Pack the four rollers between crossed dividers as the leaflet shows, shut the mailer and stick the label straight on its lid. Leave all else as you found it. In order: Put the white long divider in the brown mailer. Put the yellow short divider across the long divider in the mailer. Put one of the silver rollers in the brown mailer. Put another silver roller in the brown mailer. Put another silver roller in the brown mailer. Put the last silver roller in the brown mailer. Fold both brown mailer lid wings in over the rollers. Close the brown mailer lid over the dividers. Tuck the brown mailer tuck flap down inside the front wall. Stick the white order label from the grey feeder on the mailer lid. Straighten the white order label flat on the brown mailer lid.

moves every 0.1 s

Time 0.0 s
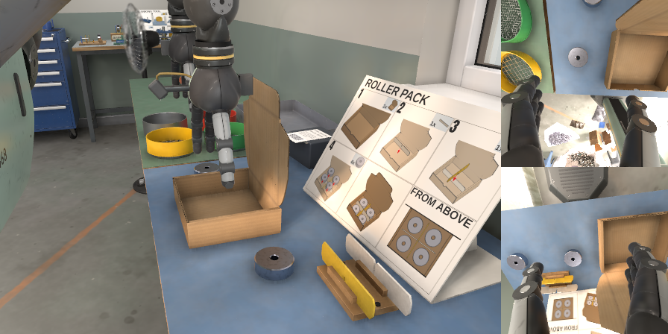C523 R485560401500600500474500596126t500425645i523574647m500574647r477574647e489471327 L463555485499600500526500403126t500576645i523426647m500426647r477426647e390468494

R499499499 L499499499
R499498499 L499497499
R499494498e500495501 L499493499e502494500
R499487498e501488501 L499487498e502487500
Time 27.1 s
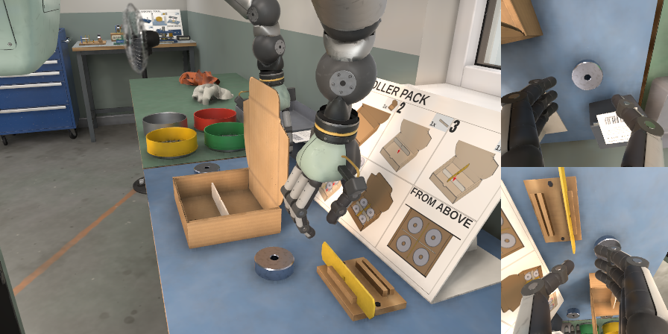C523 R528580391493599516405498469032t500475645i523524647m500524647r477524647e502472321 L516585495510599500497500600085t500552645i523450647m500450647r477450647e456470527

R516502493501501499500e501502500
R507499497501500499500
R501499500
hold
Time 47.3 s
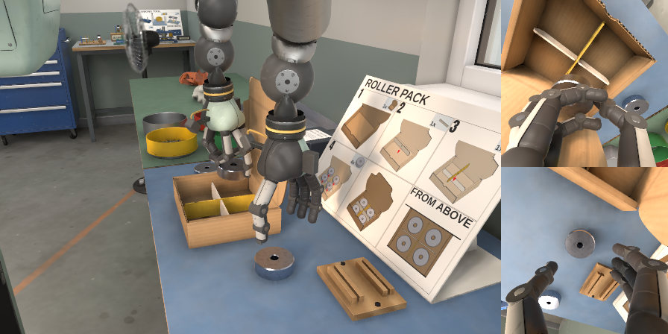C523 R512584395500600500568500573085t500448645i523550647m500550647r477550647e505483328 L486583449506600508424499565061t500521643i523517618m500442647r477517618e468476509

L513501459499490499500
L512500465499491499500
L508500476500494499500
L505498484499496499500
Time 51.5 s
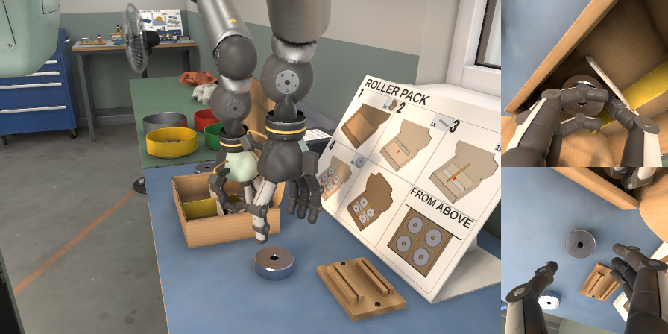C523 R512584395500600500568500573085t500448645i523550647m500550647r477550647e505483328 L494602435506599508415501553064t500539643i523518617m500457648r477517618e474491489

Lt500516500m500501500
L498501501t500513499
Lt500506500
Lt500497500
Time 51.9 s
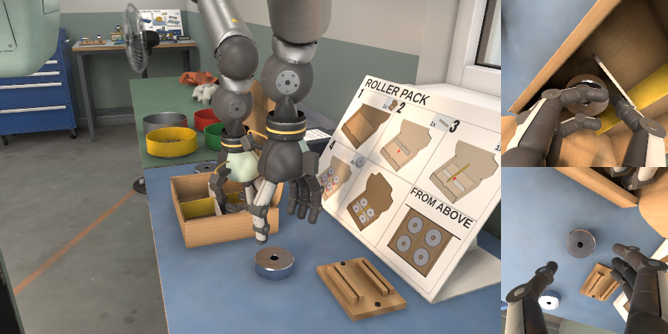C523 R512584395500600500568500573085t500448645i523550647m500550647r477550647e505483328 L495602435506599509415501553075t500551643i523518617m500458648r477517618e474492489

Lt500488500
Lt500481498
Lt500481498
L499499500500500500500t500493500
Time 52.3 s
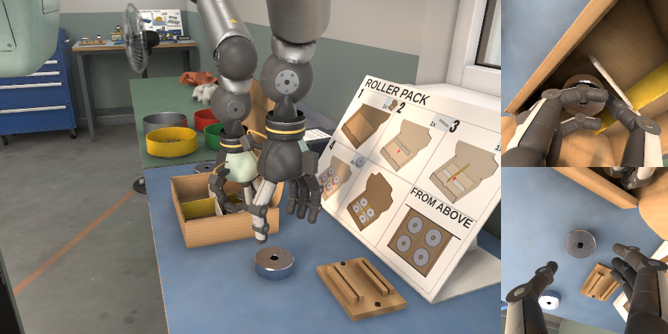C523 R512584395500600500568500574085t500448645i523550647m500550647r477550647e505483328 L494602435506599509415500553064t500538643i523518617m500456648r477517618e474492489

Lt500499501
Lt500505501m500503500
Lt500509501m500492500
Lt500512500m500486499
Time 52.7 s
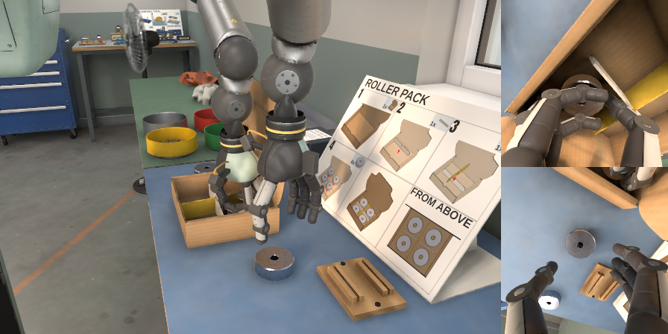C523 R512584395500600500568500573085t500448645i523550647m500550647r477550647e505483328 L494602435506599509415500553069t500541644i523518617m500454648r477517618e474492489

Lt500507500m500486499
Lt500503500m500497499
L498500501t500501500m500503500
Lt500499500m500505500
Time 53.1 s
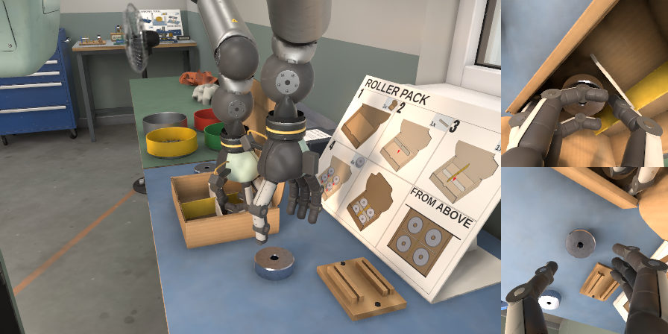C523 R512584395500600500568500573085t500448645i523550647m500550647r477550647e505483328 L494602435506599509415500553084t500546644i523518617m500445647r477517618e474492488

Lt500497500
Lt500496500
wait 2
Lt500499500
Lt500501500
Lt500502500
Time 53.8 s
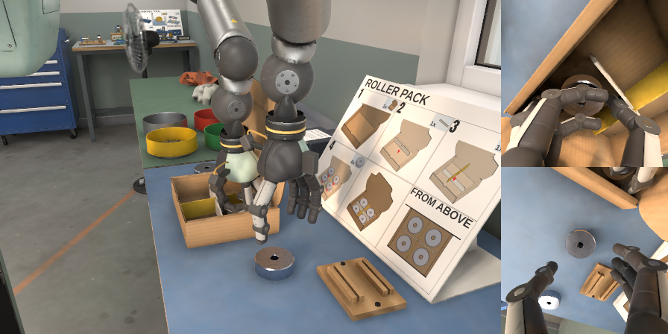C523 R512584395500600500568500573085t500448645i523550647m500550647r477550647e505483328 L494602435506599509415500553077t500542644i523518617m500448647r477517618e474492489

Rt500494500i500491500m500494500r500491500
Ri500482500r500482500 Lt500502500
Ri500482500r500482500 Lt500503500
Ri500481498r500481498 Lt500504500
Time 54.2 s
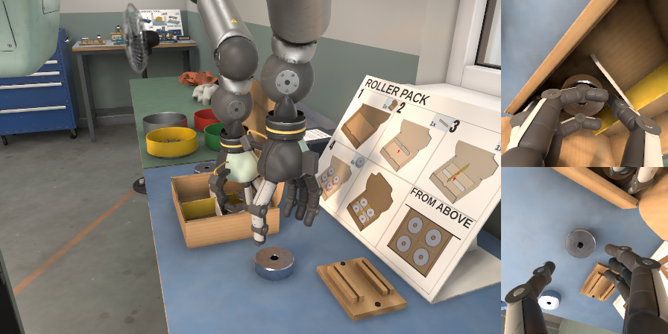C523 R512584395500600500568500573084t500443645i523536647m500545647r477536647e505483328 L494602435506599509415500553079t500544644i523518617m500448647r477517618e474492489

Ri500481497r500481497 Lt500504500
Ri500482496r500482496 Lt500504500
Ri500482494r500482494 Lt500503500
Ri500483493r500483493 Lt500501500
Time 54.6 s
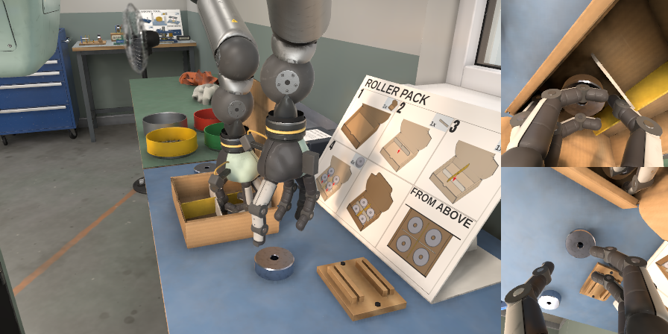C523 R512584395500600500568500573085t500442645i523514643m500545647r477514643e505483328 L494602435506599509415500553081t500546644i523518617m500448647r477517618e474492488

Ri500484492r500484492
Ri500484491r500484491 Lt500499499
Ri500485490r500485490 Lt500498499
Ri500486489r500486489 Lt500497499
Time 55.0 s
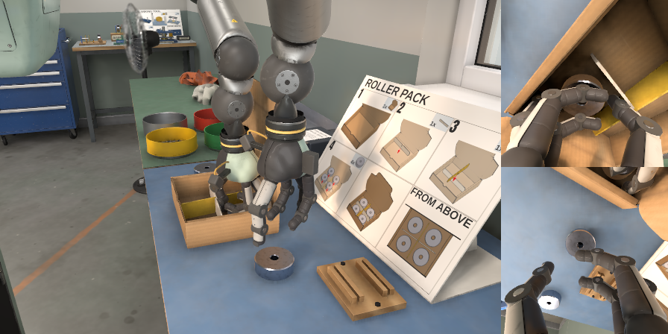C523 R512584395500600500568500573085t500442645i523494632m500545647r477494632e505483328 L494602435506599509415500553079t500544644i523518617m500448647r477517618e474492488

Ri500489490r500489490 Lt500498500
Ri500493491r500493491 Lt500500501
Ri500496493r500496493 L499497500t500501501
Ri500498495r500498495 L498486501t500503502
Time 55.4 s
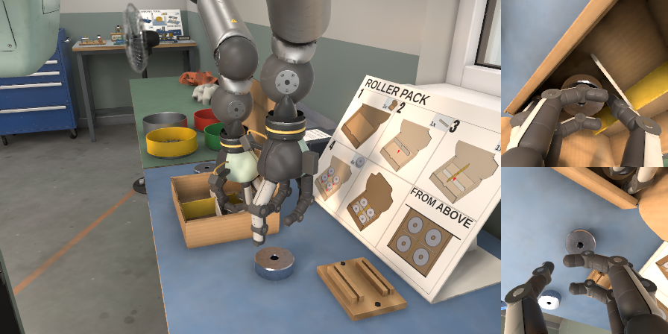C523 R512584395500600500568500574085t500442645i523484620m500545647r477484620e505483328 L494602435506599509415500553078t500543644i523518617m500448647r477517618e474492489

R498501501 L496475501t500503501
R495510503 L494467503t500503500
R492521504 L492464506500501500500t500502500
R494527503 L489470513500509501500m500500499e497477517
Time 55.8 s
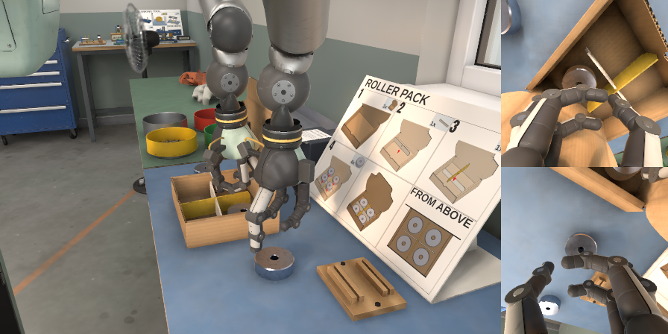C523 R511589396500600500568500573085t500442645i523483618m500545647r477483618e505486330 L492589436506599509416501554081t500546645i523518617m500448647r477517618e474484493

R496528502 L485478521500518503500e494479523
R498523501 L481486528500525503500t500501500e491481528
R498516501 L479490533500528503500e487486534
R498508501 L479493534500529503500e485489534
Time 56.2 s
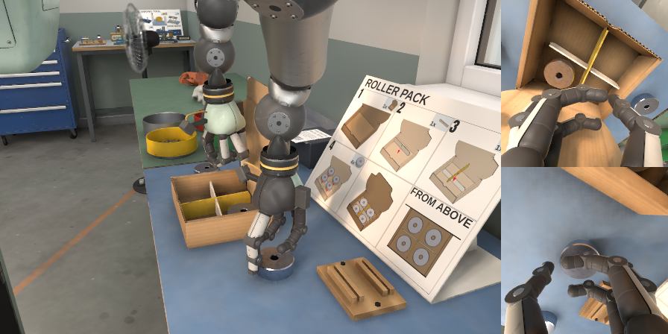C523 R510600397500600500568500573085t500442645i523483618m500545647r477483618e505492332 L485582448505600507439498579082t500547645i523518617m500448647r477517618e470475506

L480495533500529503500e484488532
R500498500 L483496533500529503500
L484499534500529503500
R499499500 L487500536499529502500
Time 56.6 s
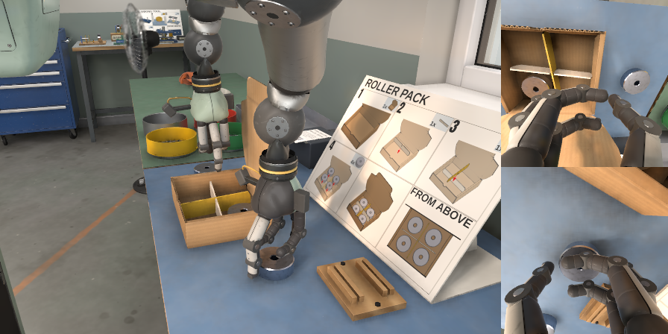C523 R510600396500600500568500573085t500442645i523483618m500545647r477483618e505493332 L477580462503600504480496598082t500547645i523518617m500448647r477517618e462470520

L488502539499529502500
L490504540499529502500
L492505540499529502500
L494506536499525501500e472506527
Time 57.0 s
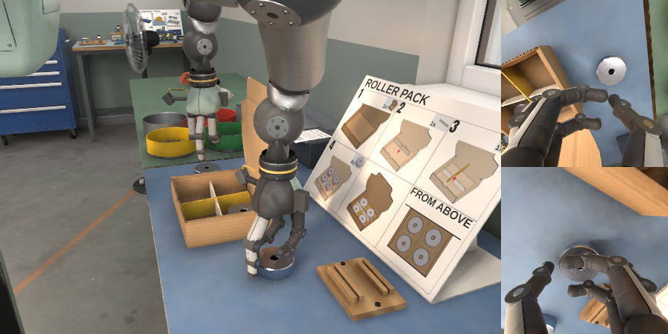C523 R510600397500600500568500573085t500442645i523483618m500545647r477483618e505492332 L473582479501600501524499597082t500547645i523518617m500448647r477517618e449469535

L496506531500521500500e475508523
L497505523500516500500e482509515
L498503515500510501500e488507510
L499501507500505500500
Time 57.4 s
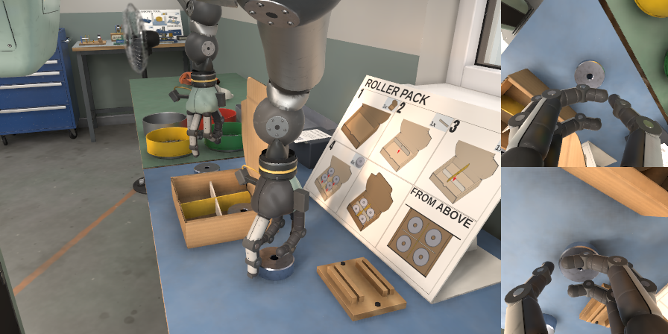C523 R510600397500600500568500573085t500442645i523483618m500545647r477483618e505492332 L472585490500600500547500588082t500547645i523518617m500448647r477517618e440473543

L500500502
hold
hold
Rt500513500m500491500
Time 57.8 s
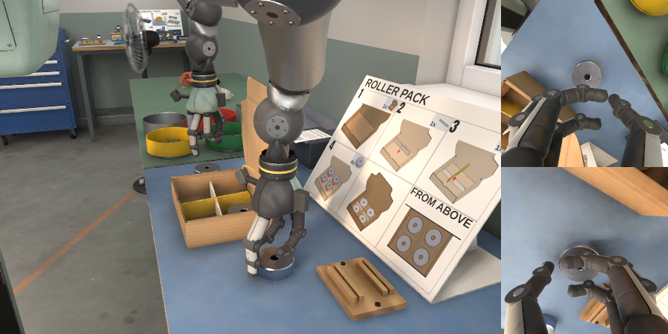C523 R510600397500600500568500573084t500443645i523483618m500544647r477483618e505492332 L472585491500600500548500588082t500547645i523518617m500448647r477517618e439473544

Rt500532500m500486501
Rm500482498
Rt500527498m500483498
Rt500532493m500481497
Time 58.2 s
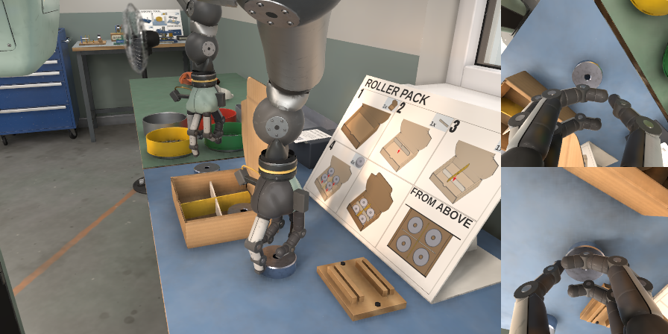C523 R509600396500600500568500573062t500461647i523483618m500540648r477483618e505492332 L472585491500600500548500588082t500547645i523518617m500448647r477517618e439473543

Rt500533491
Rt500533491
Rt500533489
Rt500532488
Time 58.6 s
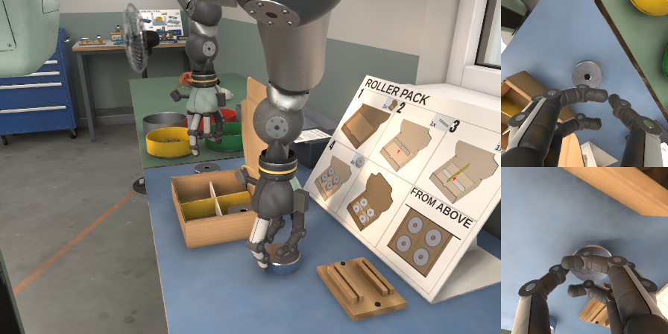C523 R510600397500600500568500573061t500472645i523483618m500550648r477483618e505492332 L472585491500600500548500588082t500547645i523518617m500448647r477517618e439473543

Rt500532487
hold
hold
Rt500485500m500499500
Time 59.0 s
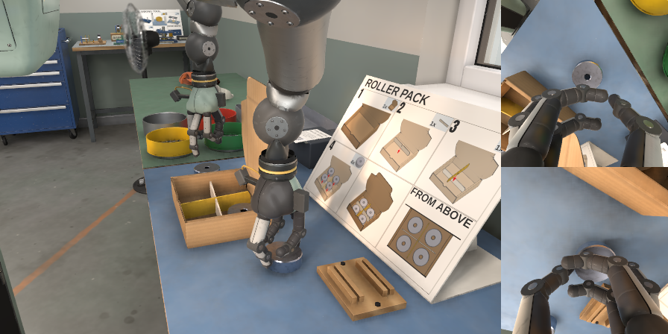C523 R510600397500600500568500573062t500476644i523483618m500555647r477483618e505492332 L472585491500600500548500588082t500547645i523518617m500448647r477517618e439473543

Rt500476499
Rt500475499
Rt500487499
Rt500503500
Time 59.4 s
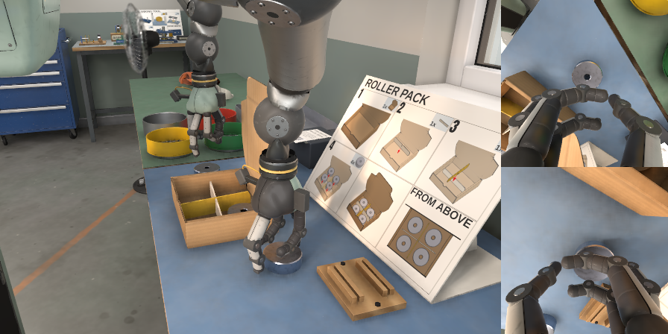C523 R510600397500600500568500573083t500455644i523483618m500555647r477483618e505492332 L472585491500600500548500588082t500547645i523518617m500448647r477517618e439473543

Rt500510501
Rt500510501
Rt500507501
hold
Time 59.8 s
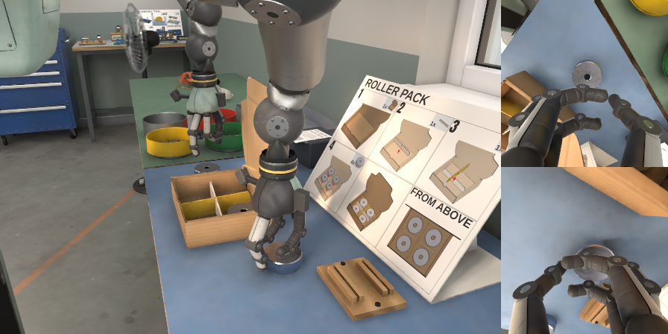C523 R510600397500600500568500573073t500465645i523483618m500555647r477483618e505492332 L472585491500600500548500588082t500547645i523518617m500448647r477517618e439473543

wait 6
R499500499
hold
R499499499
R499499499
hold
R499501498
R500503497
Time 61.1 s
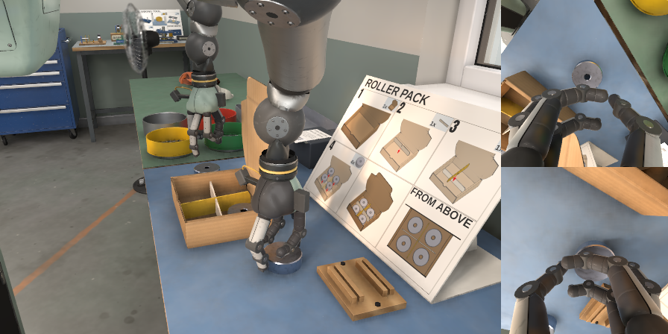C523 R510600396500600500568500573073t500466645i523483618m500556647r477483618e505493332 L472585491500600500548500588082t500547645i523518617m500448647r477517618e439473543

hold
hold
hold
Rt500506500m500489500
Rm500481501
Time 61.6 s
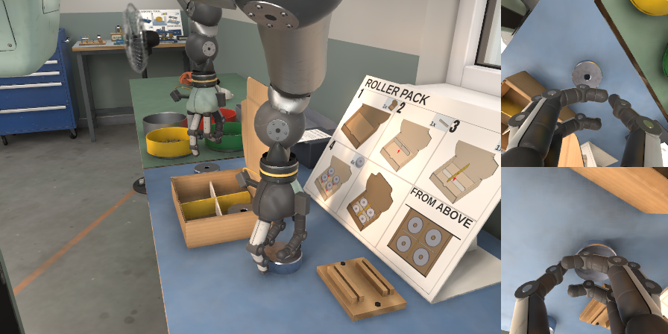C523 R510601396500600500568500573072t500467645i523483618m500556647r477483618e505493331 L472585491500600500548500588082t500547645i523518617m500448647r477517618e439473543

Rm500482501
Rt500503500
Rt500506499
Rt500509498
Rt500512498
Rt500515497
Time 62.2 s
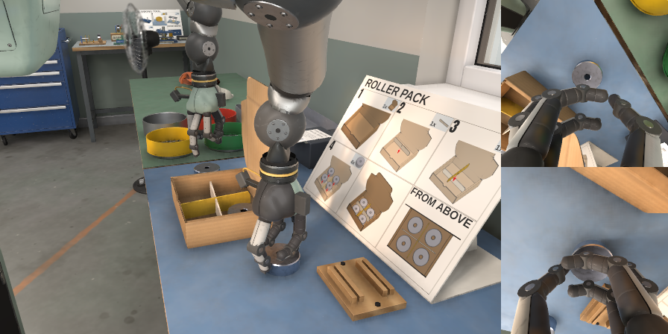C523 R510601396500600500568500573063t500470645i523483618m500550647r477483618e505493331 L472585491500600500548500588082t500547645i523518617m500448647r477517618e439473543

Rt500517496
Rt500517496
hold
hold
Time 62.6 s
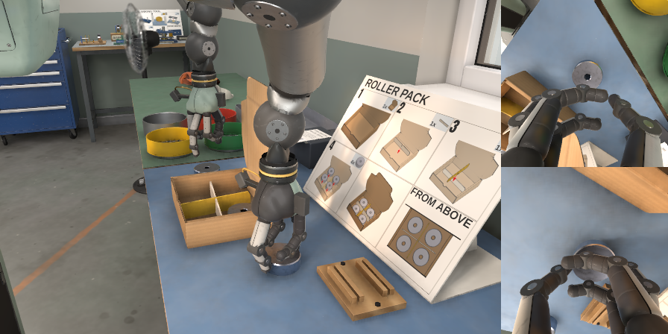C523 R510601396500600500568500573062t500474645i523483618m500553647r477483618e505493331 L472585491500600500548500588082t500547645i523518617m500448647r477517618e439473543

Rt500505499
Rt500508499
Rt500511498
R499500500t500516497
Rt500520495
Rt500522493
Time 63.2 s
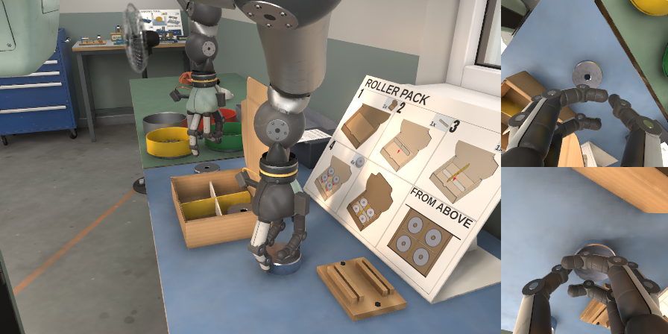C523 R510601396500600500568500573062t500475646i523483618m500555647r477483618e505493331 L472585491500600500548500588082t500547645i523518617m500448647r477517618e439473543

hold
hold
hold
Rt500478500m500482501
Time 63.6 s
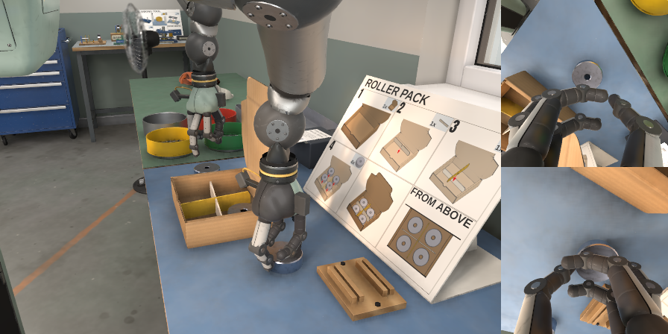C523 R510601396500600500568500573062t500478645i523483618m500558647r477483618e505493331 L472585491500600500548500588082t500547645i523518617m500448647r477517618e439473543

Rt500469501m500480501
Rt500470500
Rt500470496m500489500
Rt500481497m500491500
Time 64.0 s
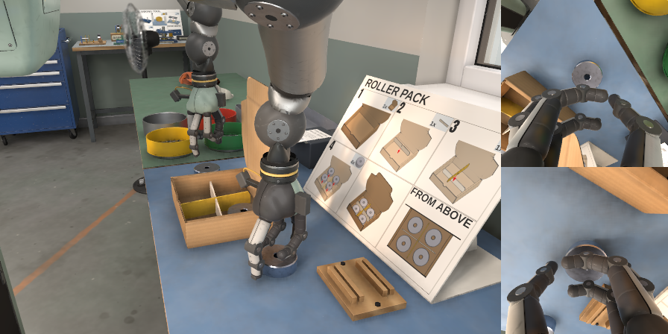C523 R510601396500600500568500573081t500444645i523483618m500542648r477483618e505493332 L472585491500600500548500588082t500547645i523518617m500448647r477517618e439473543

Rt500494498m500490499
Rt500502501m500489499
Rt500505501m500489499
Rm500489499
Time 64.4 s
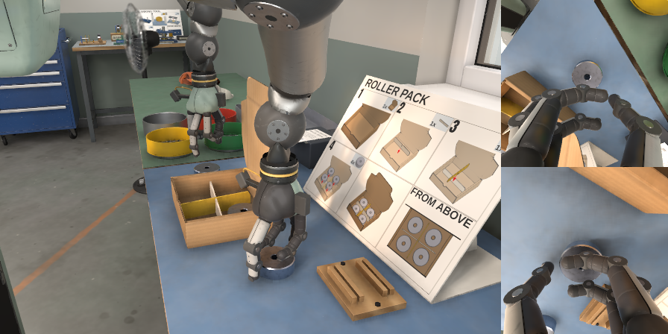C523 R510601396500600500568500573075t500443645i523483618m500535647r477483618e505493332 L472585491500600500548500588082t500547645i523518617m500448647r477517618e439473543

Rm500489498
Rm500490498
hold
hold
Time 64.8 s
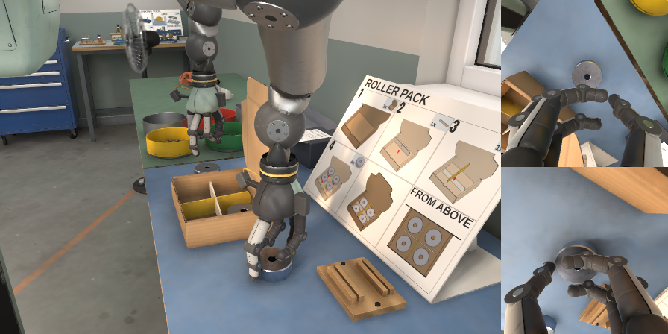C523 R510601396500600500568500573068t500444645i523483618m500529646r477483618e505493332 L472585491500600500548500588082t500547645i523518617m500448647r477517618e439473543

hold
Rt500514500m500499500
Rt500530500
Rt500531499m500492502
Rt500534495
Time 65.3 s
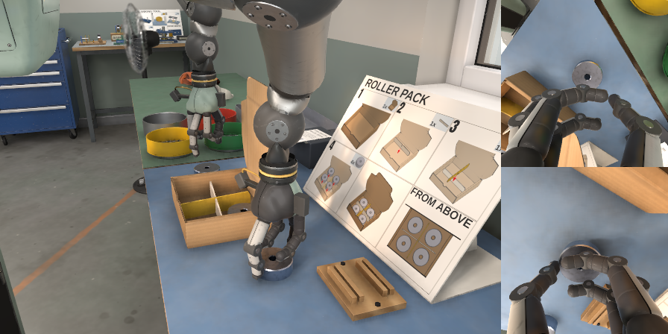C523 R510601396500600500568500573062t500456646i523483618m500536648r477483618e505493331 L472585490501600500548500588082t500547645i523518617m500448647r477517618e439473543

Rt500534493
Rt500533491
Rt500533490
Rt500532488
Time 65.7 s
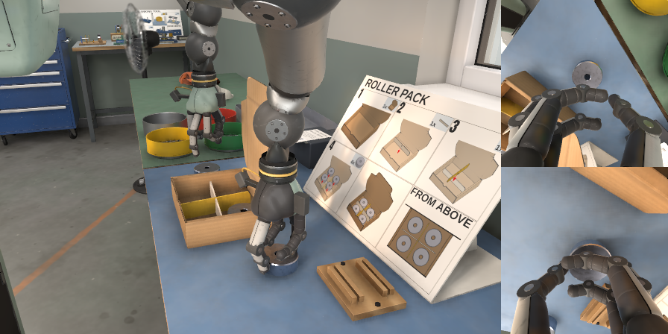C523 R510601396501600500568499573061t500470645i523483618m500548650r477483618e505493331 L472585491500600500548500588082t500547645i523518617m500448647r477517618e440473543

Rt500532487
hold
hold
R499487500
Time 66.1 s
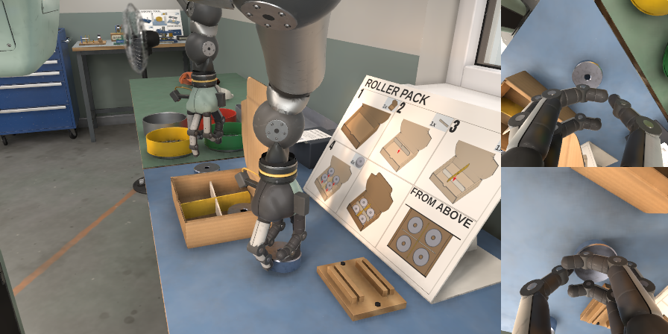C523 R510601396501600501568499573061t500477643i523483618m500555649r477483618e505493331 L472585491500600500548500588082t500547645i523518617m500448647r477517618e440473543

R498473499500499500500
R495465495500495500500
R489463490500490500500
R485470488500481500500e496482488
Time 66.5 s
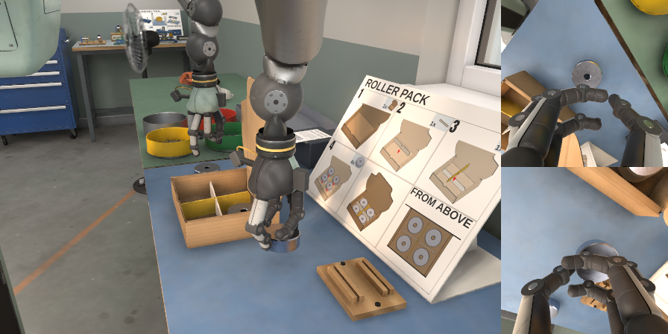C523 R508589393501600500562499579061t500479643i523483618m500557650r477483618e504486326 L472585491500600500548500588082t500547645i523518617m500448647r477517618e439473544

R482479490500472501500e497485491
R480488503500469501500e502492504 Le501501499
R478492518500468500500e508496519 Le501500499
R475494532500469500500e513498535 Le501498499
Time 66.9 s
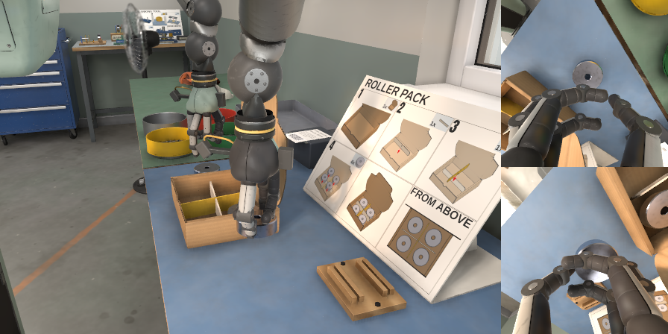C523 R499583394500600500521500598061t500479643i523483618m500557650r477483618e505482327 L472585490500600500548500588082t500547645i523518617m500448647r477517618e440473543

R472495542501470501500e515498546
R472497547501474501500
R474497548501476500500e510496559
R474498548501474500500e506490564
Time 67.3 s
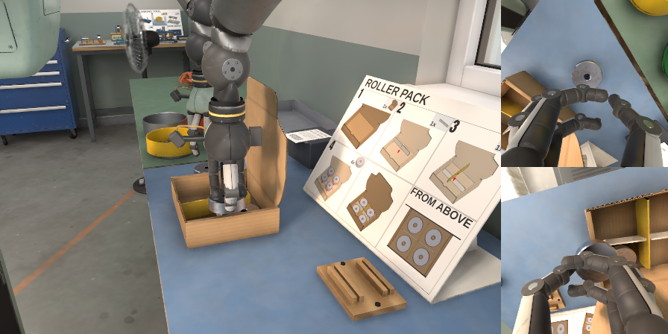C523 R488582414499600500479500598061t500479643i523483618m500557650r477483618e511481351 L472585491500600500548500588082t500547645i523518617m500448647r477517618e440472543

R475499548501471500500e500492561
R475499548501469501500e496498557
R476498547502469501500e493501553
R477499543502471500500e491501548
